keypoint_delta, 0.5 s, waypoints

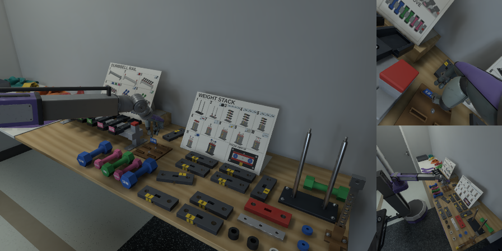R -165 562 1134, 1 100 0, 54 0 84, 18, tips 15 31 122, 23 64 123, 6 64 123, -8 31 78, -18 32 70. Base. Camera 630, 1 41 91, 100 -2 0

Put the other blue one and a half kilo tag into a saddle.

R500514498504499507492500489t500505500i500494499m500494500r500500499l500500500 B500500500
